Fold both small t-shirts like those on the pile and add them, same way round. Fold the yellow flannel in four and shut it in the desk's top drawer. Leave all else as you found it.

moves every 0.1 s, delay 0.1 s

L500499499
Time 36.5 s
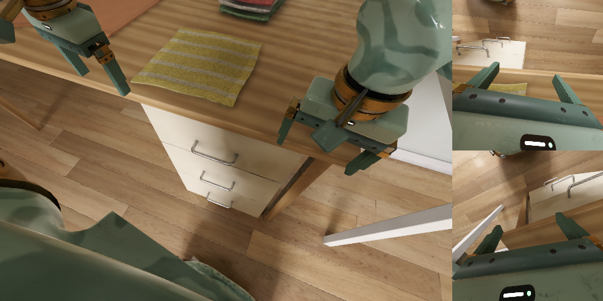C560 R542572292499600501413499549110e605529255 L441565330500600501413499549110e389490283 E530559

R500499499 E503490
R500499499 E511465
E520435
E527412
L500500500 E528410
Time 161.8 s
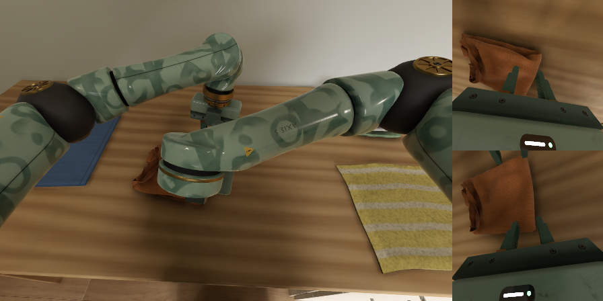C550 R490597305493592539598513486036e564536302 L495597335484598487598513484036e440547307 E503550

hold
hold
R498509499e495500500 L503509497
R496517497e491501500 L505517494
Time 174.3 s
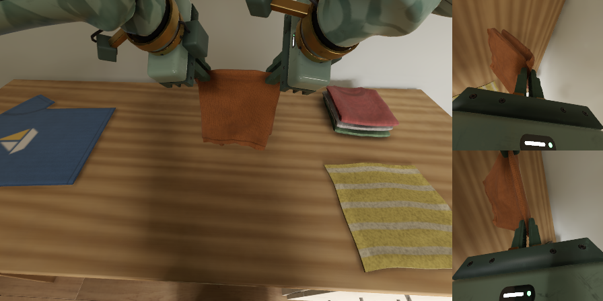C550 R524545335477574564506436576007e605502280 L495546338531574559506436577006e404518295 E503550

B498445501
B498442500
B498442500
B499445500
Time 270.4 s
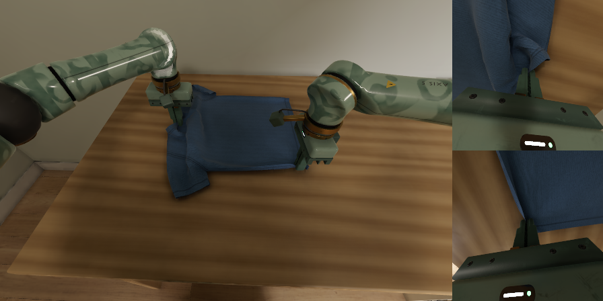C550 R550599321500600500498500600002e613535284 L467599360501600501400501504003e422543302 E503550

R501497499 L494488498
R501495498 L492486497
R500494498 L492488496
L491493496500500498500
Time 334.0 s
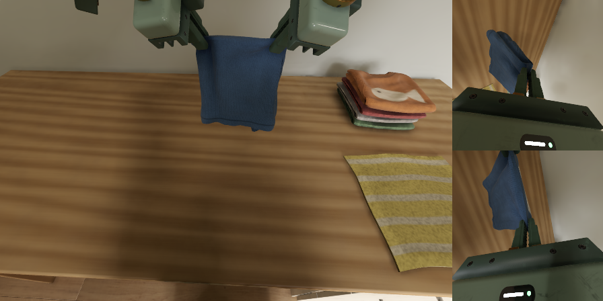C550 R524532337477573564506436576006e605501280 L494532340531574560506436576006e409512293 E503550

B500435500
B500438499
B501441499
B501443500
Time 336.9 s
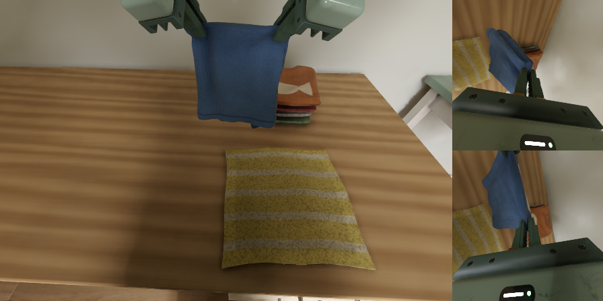C550 R524525334477574564506436576006e605497277 L494525336531574560506436576006e409508290 E503550

R500499499e499508502 L500499499e501506503
Re499506502 Le501505502
R500501500 L500501500
R500499499 L500499500
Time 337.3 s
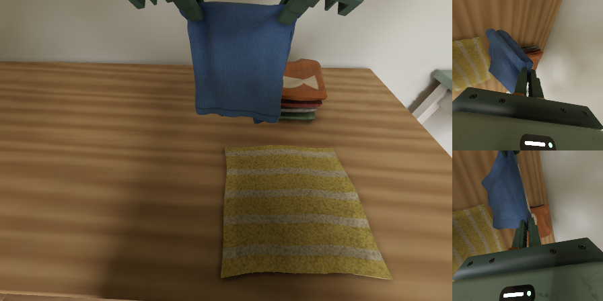C550 R524519330477574564506436576006e604495274 L494519332531574560506436576006e410504288 E503550

hold
L499500499
hold
R500500500
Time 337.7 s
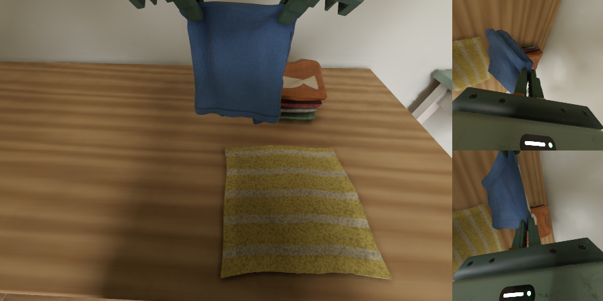C550 R524519330477574564506436576006e604495274 L494519332531574560506436576006e410504289 E503550

hold
hold
E497497
E479480
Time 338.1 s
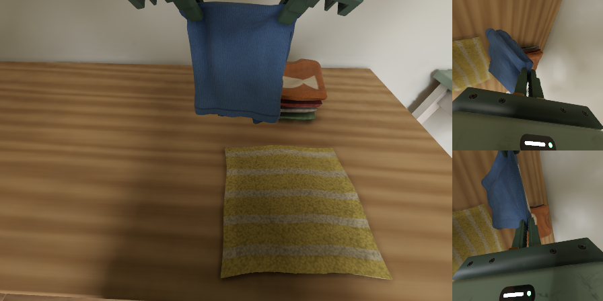C550 R524519330477574564506436576006e604495274 L494519332531574560506436576006e410505288 E503550

E452454
E428431
E422426
E440443
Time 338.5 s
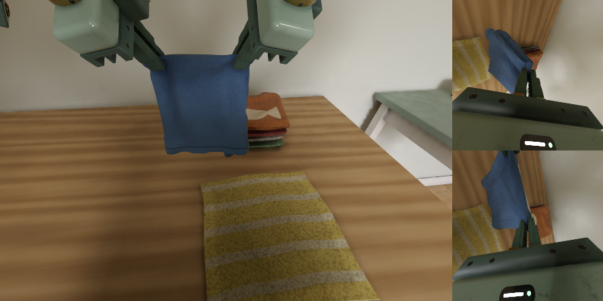C539 R503523330465574558491436576006e593499291 L474523326518574565490436576006e400509266 E491539

hold
hold
hold
hold
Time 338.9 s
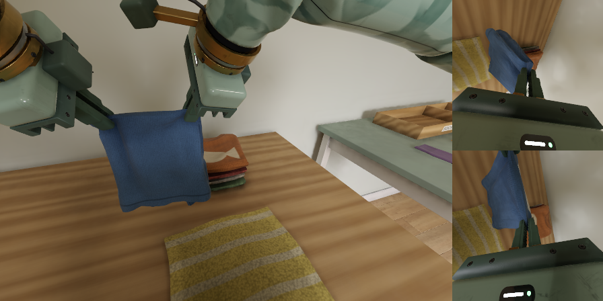C530 R487527327456574552479436574006e582503303 L459526318508574567478436573006e395512247 E482530

hold
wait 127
R503493512504500501500 L503493513504501500500
R506487526508500502500 L506487526508501501500
R508485532509501502500 L508485532510502501500
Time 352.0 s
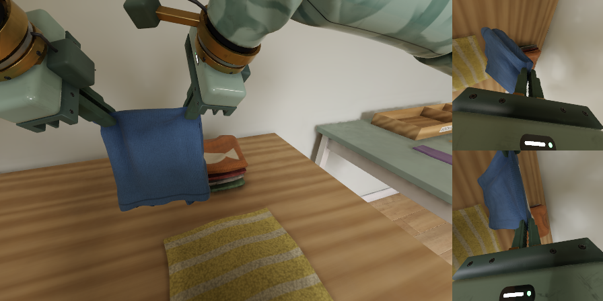C530 R488525330455571554479433571006e583503304 L459525322508572569479433571006e396513248 E482530

R508485532509501502500 L508485532511502501500
R507486530510501502500 L507486531511502501500
R507489530510501502500 L507488531510502502500
R507491531510501503500 L507490532511502502500
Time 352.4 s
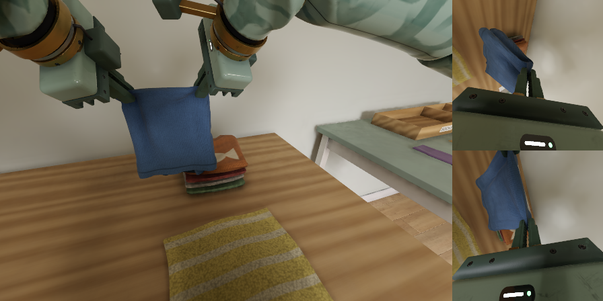C530 R491519344454562564482423562006e586505304 L462519336509562578482424562006e401515255 E482530

R507492531510501503500 L507492532511502501500
R507495531509501502500 L506494532510502501500
R507498531509501502500 L506496531510502501500
R507499532509501502500 L507498532510502501500
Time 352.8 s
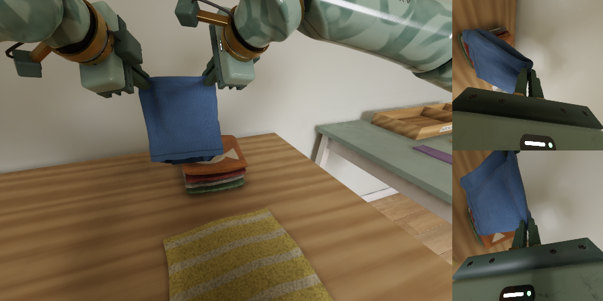C530 R493517358453552572486415551006e588508305 L464517350510551585486416552006e406519261 E482530

R507499532508500502500 L508499533509502501500
R507499533508500502500 L507499534509502502500
R507500533508501502500 L507499535509502502500
R507500533508501502500 L507499534509502501500
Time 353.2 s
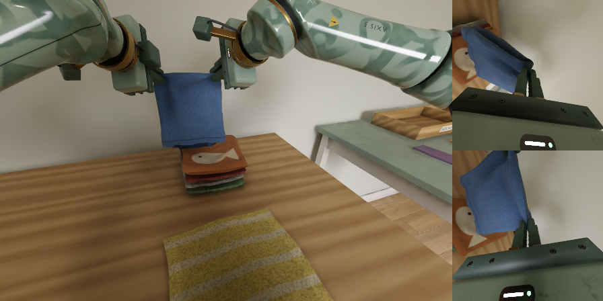C530 R496517372452542577488410541006e589514307 L467517364511541591489410542006e413524267 E482530

R507500532508501502500 L507500533509502501500
R506500531509501502500 L506500532509502501500
R505500530509501502500 L506500531509502501500
R504501528508501502500 L504500528509502501500
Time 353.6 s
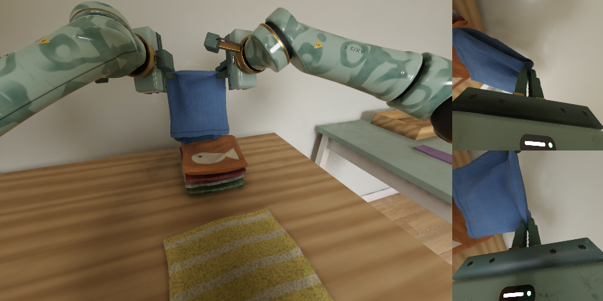C530 R499518387452531582491405531006e588519310 L470518379513531594492406532006e421528272 E482530

R504501525508501502500 L503500526509501502500
R502500522507501502500 L502500523509501502500
R501501519506500502500 L501501520507501501500
R500502517506500502500 L500502517506501501500
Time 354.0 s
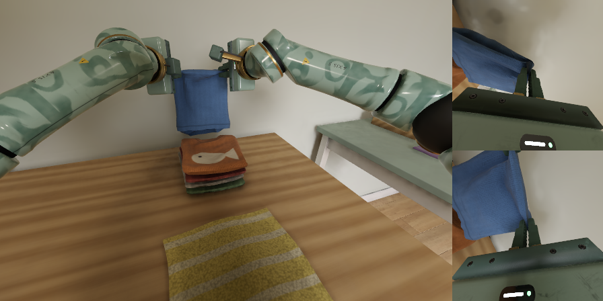C530 R499519397452522585494403521006e585524312 L471519390514520597495402521006e429531275 E482530

R501503516505500501500 L500502516505501501500
R500505514504500501500 L500504515504501501500
R500505513504501501500 L499504513504501500500
R500506511503501501500 L499506511504501500500
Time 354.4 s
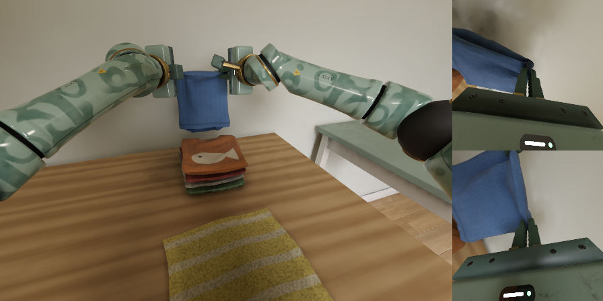C530 R499521404452515586496401515006e583528314 L471521397516515598496401516006e437532277 E482530

R499506509503500501500 L498506510504500501500
R499503505 L499503505
L500500501501500500500
hold
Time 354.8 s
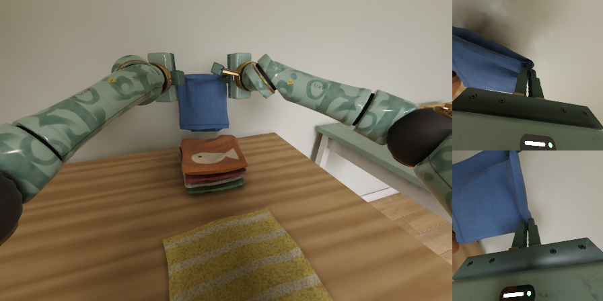C530 R499523408452512587497401512006e581532315 L470524400516512598497401512006e442533278 E482530

hold
hold
hold
hold
